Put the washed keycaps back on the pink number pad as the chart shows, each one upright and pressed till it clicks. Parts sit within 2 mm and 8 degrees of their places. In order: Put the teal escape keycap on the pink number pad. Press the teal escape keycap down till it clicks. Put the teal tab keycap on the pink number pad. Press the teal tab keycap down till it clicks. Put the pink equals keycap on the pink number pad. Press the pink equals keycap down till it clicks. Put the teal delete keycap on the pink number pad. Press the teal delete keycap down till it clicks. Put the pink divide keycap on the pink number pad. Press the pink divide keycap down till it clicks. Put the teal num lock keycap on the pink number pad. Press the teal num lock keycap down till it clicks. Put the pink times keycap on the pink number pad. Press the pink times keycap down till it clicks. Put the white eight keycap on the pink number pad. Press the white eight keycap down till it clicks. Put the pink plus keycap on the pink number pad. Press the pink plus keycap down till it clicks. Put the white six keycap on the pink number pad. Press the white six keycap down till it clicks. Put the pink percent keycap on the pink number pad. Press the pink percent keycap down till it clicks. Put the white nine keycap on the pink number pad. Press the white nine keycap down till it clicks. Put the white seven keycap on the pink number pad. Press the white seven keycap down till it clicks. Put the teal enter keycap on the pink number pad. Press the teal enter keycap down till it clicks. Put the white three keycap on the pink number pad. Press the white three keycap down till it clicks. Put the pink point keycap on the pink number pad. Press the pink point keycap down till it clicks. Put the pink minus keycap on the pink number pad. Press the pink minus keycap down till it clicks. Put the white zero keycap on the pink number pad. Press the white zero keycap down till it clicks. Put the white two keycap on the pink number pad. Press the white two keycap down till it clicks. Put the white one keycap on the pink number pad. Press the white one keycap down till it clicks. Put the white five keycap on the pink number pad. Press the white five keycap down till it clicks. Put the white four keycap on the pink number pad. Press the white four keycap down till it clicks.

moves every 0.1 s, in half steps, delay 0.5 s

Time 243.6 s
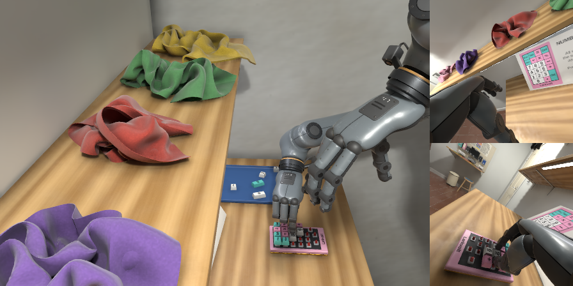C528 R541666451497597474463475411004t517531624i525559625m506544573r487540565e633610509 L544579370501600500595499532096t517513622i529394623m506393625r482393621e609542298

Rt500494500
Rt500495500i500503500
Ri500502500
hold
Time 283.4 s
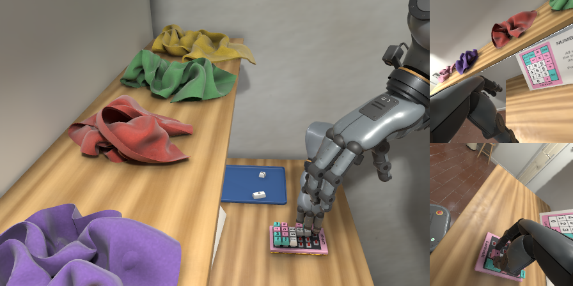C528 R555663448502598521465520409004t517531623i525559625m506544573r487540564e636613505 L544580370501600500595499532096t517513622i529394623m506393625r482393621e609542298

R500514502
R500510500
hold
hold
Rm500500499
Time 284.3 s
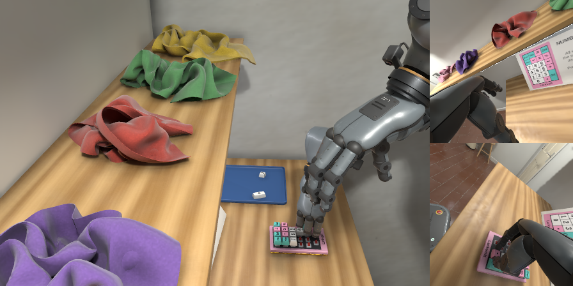C528 R555666448502598521464520409004t517531623i525559625m506544573r487540564e637613505 L544579370501600500595499532096t517513622i529394623m506393625r482393621e609542298

Rt500498500i500503500
Rt500497500i500503500
Rt500496500i500503500
Rt500496500
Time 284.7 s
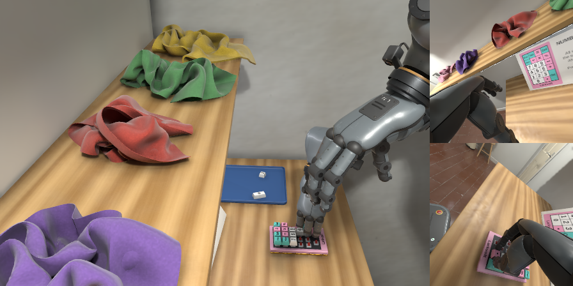C528 R555666448502598521464520409005t516530623i525559625m506544573r487540564e637613505 L544580370501600500595499532096t517513622i529394623m506393625r482393621e609542298

Rt500496500
hold
Rt501498500
R500498500t501499500
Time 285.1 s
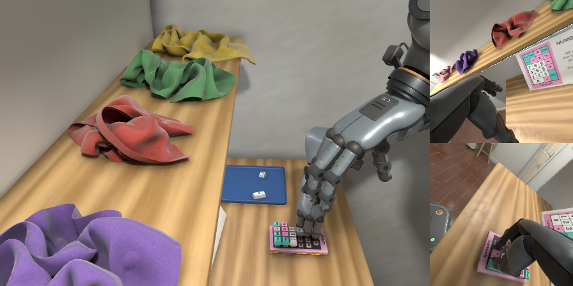C528 R555666448502598521464520409009t516528623i525562625m506544573r487540564e637613505 L544580370501600500595499532096t517513622i529394623m506393625r482393621e609542298

R500496502496500501500t501500500
R500486502480500502500
R500478502462500504500t500501500
R500480498446500506500t500502500i500501500e545498492
R498490492440500507500t499503500i500502500m500500501r500500501e541506483
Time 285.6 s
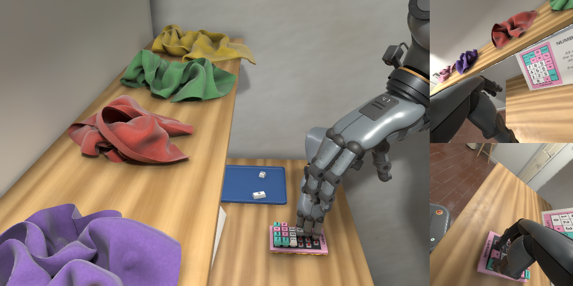C528 R555666448502598521464520409013t517524623i525563625m506544573r487540564e637613505 L544580370501600500595499532096t517513622i529394623m506393625r482393621e609542298

R498502492460500505500i500501500r500500502
R497514497484500502500m500500501
R498528500m500500501
R500532500r500500501
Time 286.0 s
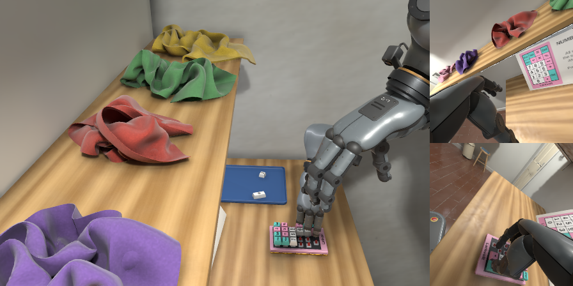C528 R555663447500600501464501407013t517525623i525563625m506544573r487540564e643612505 L544580370501600500595499532096t517513622i529394623m506393625r482393621e609542298

R502532500t499500501
hold
Rt500497502
R498528492t500495503
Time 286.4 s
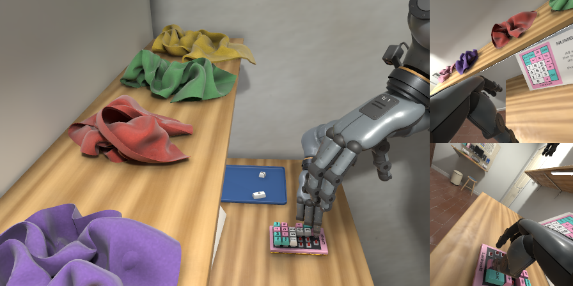C528 R555664445497597477464478409010t517527623i525565625m506544574r487540566e646613503 L544579370501600500595499532096t517513622i529394623m506393625r482393621e609542298

R498524492t499494503 L493502497
R500504492
R499484496t499494502
R492480508500506500500t500494501
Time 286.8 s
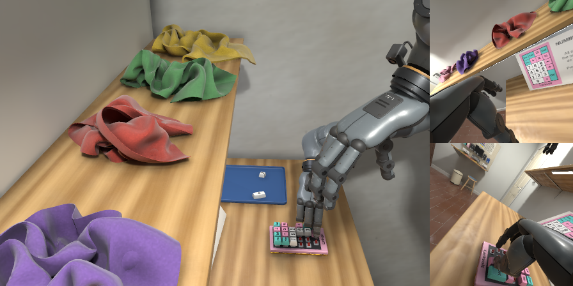C528 R555664446497598478464479409006t517532622i525565625m506544575r487540567e646613503 L545579370500600500595500532096t517513622i529394623m506393625r482393621e609542298

R486484521502512502500
R475490542504524499500t500501499
R457490565508536498500t500503499 L503498503
R438492583512548497500t500503499
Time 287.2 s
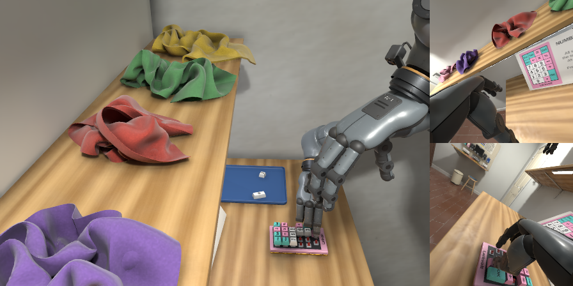C528 R555663445498598478464479409009t516528624i525565625m506544575r487540567e646613503 L544580369501600500595499532096t517513622i529394623m506393625r482393621e609542298

R424494592513554495500e483514487 L496502501
R417496598515558493500e466520485
R415498597514560491500e452522486
R412500595512560491500 L502500498
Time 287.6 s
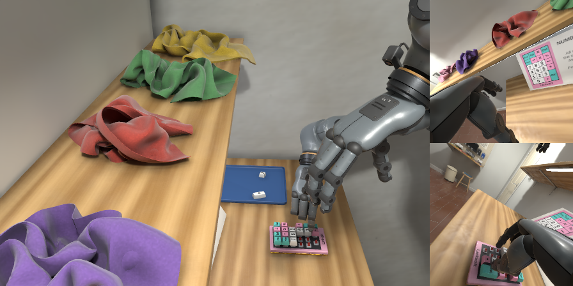C528 R550660452496598481452481414012t517525625i525565625m506544575r487540567e647613503 L544579369501600500595499532096t517513622i529394623m506393625r482393621e609542298

R411500596512558491500
R410500594509558494500
R408502594504560499500
R406506593502560502500
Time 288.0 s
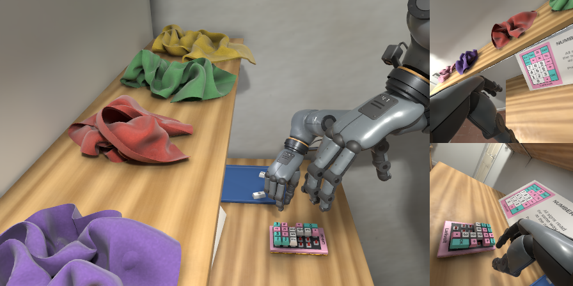C528 R532659475496600494418493443010t517528624i525565625m506544575r487540567e640616501 L544579370501600500595499532096t517513622i529394623m506393625r482393621e609542298

R405508589502558502500
R404510585502558502500
R403512581502558502500
R413514568502552502500
